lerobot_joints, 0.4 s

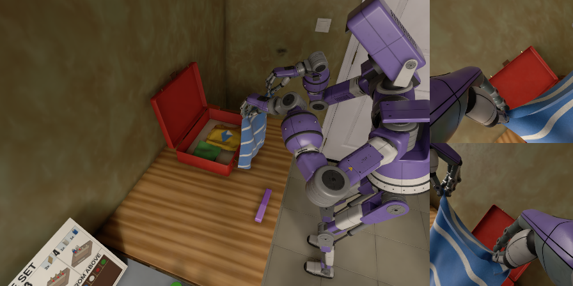R joints 59 19 -19 137 23 -100 25, 482 -82 393, 44 15 -89, 85 26 46, 0, tips 18 42 124, 23 56 126, 4 54 124, -13 50 122. L joints 94 58 -62 126 44 -62 51, 532 124 398, 44 -15 -88, -83 32 -47, 0, tips 14 -38 125, 21 -52 126, 4 -54 126, -13 -47 122. Torso joints 485. Base. Camera 344 953 1009, 28 -68 -67, -94 -35 -3
{"right_j1.pos": 59.2, "right_j2.pos": 18.6, "right_j3.pos": -19.4, "right_j4.pos": 137.0, "right_j5.pos": 23.4, "right_j6.pos": -100.4, "right_j7.pos": 24.9, "right_grip.pos": 0, "right_thumb_x.pos": 17.9, "right_thumb_y.pos": 41.5, "right_thumb_z.pos": 124.5, "right_index_x.pos": 22.6, "right_index_y.pos": 56.1, "right_index_z.pos": 126.3, "right_middle_x.pos": 3.8, "right_middle_y.pos": 54.2, "right_middle_z.pos": 124.4, "right_ring_x.pos": -12.6, "right_ring_y.pos": 49.5, "right_ring_z.pos": 121.9, "left_j1.pos": 93.6, "left_j2.pos": 57.7, "left_j3.pos": -62.2, "left_j4.pos": 126.3, "left_j5.pos": 43.7, "left_j6.pos": -61.8, "left_j7.pos": 51.3, "left_grip.pos": 0, "left_thumb_x.pos": 13.6, "left_thumb_y.pos": -37.7, "left_thumb_z.pos": 125.2, "left_index_x.pos": 20.8, "left_index_y.pos": -52.1, "left_index_z.pos": 126.2, "left_middle_x.pos": 3.7, "left_middle_y.pos": -54.0, "left_middle_z.pos": 125.9, "left_ring_x.pos": -12.6, "left_ring_y.pos": -47.1, "left_ring_z.pos": 121.6, "t1.pos": 484.7, "forward.pos": 0.0, "left.pos": 0.0, "turn_left.pos": 0.0}

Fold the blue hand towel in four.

{"right_j1.pos": 65.8, "right_j2.pos": 18.5, "right_j3.pos": -14.3, "right_j4.pos": 131.2, "right_j5.pos": 33.1, "right_j6.pos": -95.5, "right_j7.pos": 18.9, "right_grip.pos": 0, "right_thumb_x.pos": 17.8, "right_thumb_y.pos": 64.0, "right_thumb_z.pos": 114.8, "right_index_x.pos": 20.2, "right_index_y.pos": 41.2, "right_index_z.pos": 120.0, "right_middle_x.pos": 4.2, "right_middle_y.pos": 49.7, "right_middle_z.pos": 122.3, "right_ring_x.pos": -12.5, "right_ring_y.pos": 49.4, "right_ring_z.pos": 121.8, "left_j1.pos": 97.3, "left_j2.pos": 56.9, "left_j3.pos": -58.3, "left_j4.pos": 130.8, "left_j5.pos": 39.9, "left_j6.pos": -72.4, "left_j7.pos": 59.1, "left_grip.pos": 0, "left_thumb_x.pos": 18.2, "left_thumb_y.pos": -65.1, "left_thumb_z.pos": 113.9, "left_index_x.pos": 19.4, "left_index_y.pos": -35.2, "left_index_z.pos": 119.2, "left_middle_x.pos": 4.5, "left_middle_y.pos": -45.6, "left_middle_z.pos": 121.6, "left_ring_x.pos": -12.6, "left_ring_y.pos": -47.1, "left_ring_z.pos": 121.6, "t1.pos": 484.6, "forward.pos": 0.0, "left.pos": 0.0, "turn_left.pos": 0.0}
